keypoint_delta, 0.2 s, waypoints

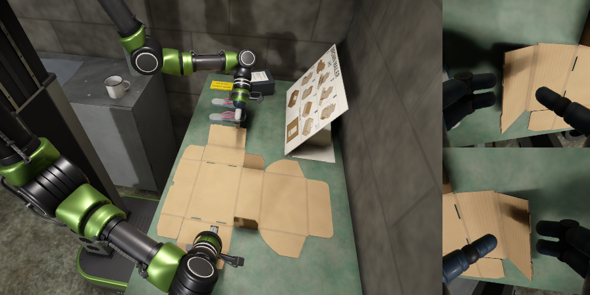R -30 719 247, 4 98 20, -18 21 -96, 40, tips 0 -29 130, 12 28 131, -12 28 131. L 65 719 761, -4 98 -21, -18 -21 -96, 40, tips 0 29 129, 12 -28 131, -12 -28 131. Base. Camera 804, 0 75 66, 100 0 0

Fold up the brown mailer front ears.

R419508554500499504498501495t500500500i500500500m500500500 L405508480t500500500i500500500m500499500 B500501500
